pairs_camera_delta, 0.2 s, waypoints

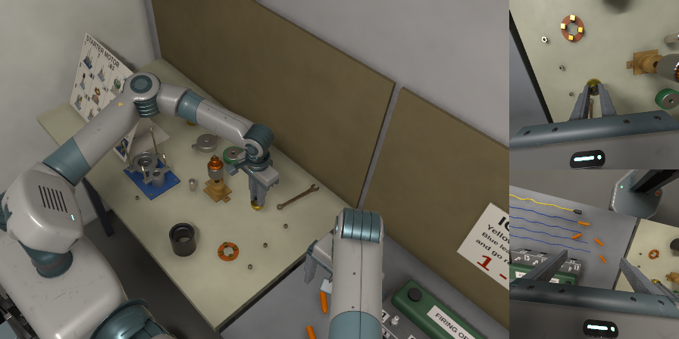R 169 270 937, -1 65 76, -72 -53 45, 128. L 9 90 1378, 0 65 76, -67 -57 48, 21. Base. Camera 1202, 1 -65 -76

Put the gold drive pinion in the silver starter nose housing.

R: position x=-1 y=+0 z=+0 | L: position x=-70 y=-19 z=-12 rotation rx=-0.2 ry=-0.3 rz=+0.2 grip=-20 | base forward=+0 left=+0 turn_left=+0.0
